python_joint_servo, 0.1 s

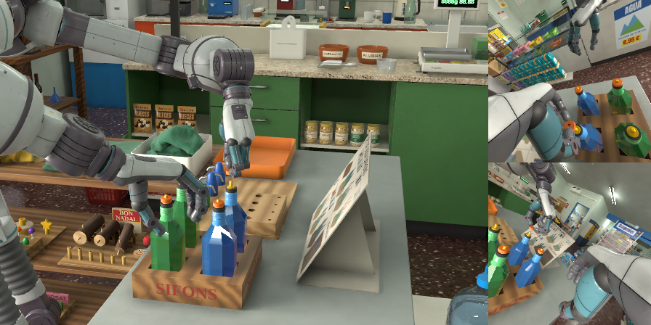R joints 41 105 -64 129 2 -9 83, 481 -445 256, 30 10 -95, 89 32 32, 49, tips 22 23 153, 30 93 154, 6 93 154. L joints 81 19 -78 97 75 -68 -3, 604 -165 249, -4 12 -99, -22 97 13, 7, tips 24 -38 133, 26 -76 136, 9 -56 79. Torso joints 554. Camera 538 -1571 743, 6 95 -32, 100 -6 1
right.servo_j([0.720, 1.831, -1.115, 2.250, 0.043, -0.165, 1.449])
right.gripper.move(0.049)
right.move_thumb(0.022, 0.023, 0.153)
right.move_index(0.030, 0.093, 0.154)
right.move_middle(0.006, 0.093, 0.154)
left.servo_j([1.407, 0.339, -1.356, 1.687, 1.302, -1.183, -0.054])
left.gripper.move(0.007)
left.move_thumb(0.024, -0.038, 0.133)
left.move_index(0.026, -0.076, 0.136)
left.move_middle(0.009, -0.056, 0.079)
torso.move(0.554)

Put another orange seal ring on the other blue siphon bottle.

right.servo_j([0.719, 1.831, -1.114, 2.251, 0.044, -0.165, 1.448])
right.gripper.move(0.050)
left.servo_j([1.402, 0.340, -1.356, 1.684, 1.303, -1.179, -0.058])
left.gripper.move(0.000)
left.move_thumb(0.024, -0.043, 0.131)
left.move_index(0.027, -0.070, 0.133)
